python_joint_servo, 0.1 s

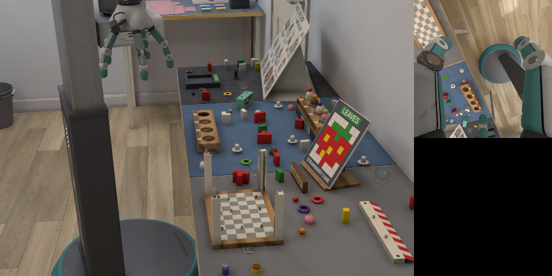R joints 99 12 117 0 51 169, -9 -444 342, 0 0 -100, -3 100 0, 156, tips 0 -86 147, 82 -27 147, 51 70 147, -51 70 147, -82 -27 147. Torso joints 812. Base. Camera -279 -1761 756, 29 86 -42, 94 -34 -3
arm.servo_j([1.722, 0.204, 2.045, -0.001, 0.894, 2.957])
arm.gripper.move(0.156)
arm.move_thumb(0.000, -0.086, 0.147)
arm.move_index(0.082, -0.027, 0.147)
arm.move_middle(0.051, 0.070, 0.147)
arm.move_ring(-0.051, 0.070, 0.147)
arm.move_little(-0.082, -0.027, 0.147)
torso.move(0.812)
base.move(0.000, 0.000, 0.000)

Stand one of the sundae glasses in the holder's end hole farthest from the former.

arm.servo_j([1.661, 0.235, 2.056, 0.000, 0.853, 2.912])
arm.gripper.move(0.138)
arm.move_thumb(0.000, -0.076, 0.147)
arm.move_index(0.072, -0.024, 0.147)
arm.move_middle(0.045, 0.061, 0.147)
arm.move_ring(-0.045, 0.061, 0.147)
arm.move_little(-0.072, -0.024, 0.147)
